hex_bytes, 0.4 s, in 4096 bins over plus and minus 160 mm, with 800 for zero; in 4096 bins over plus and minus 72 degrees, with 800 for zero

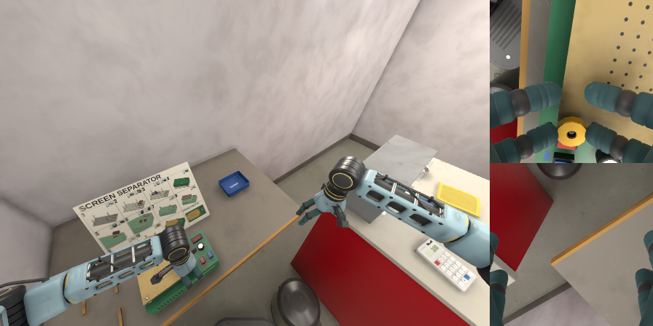R 257 521 282, 0 100 0, -100 0 0, 112, tips 19 -66 131, 19 66 131, -19 66 131, -19 -66 131. L -206 680 161, -7 100 -7, -71 0 71, 14, tips 19 16 107, 19 -14 107, -19 -17 108, -19 18 108. Base. Head 0 43. Camera 776, 0 68 73, 100 0 0

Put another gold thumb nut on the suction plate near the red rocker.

8008008008008008000008008008008008008008008008008008008007C88A37FB7947FEC60E00800800800800800800800800800800800800800800800800800
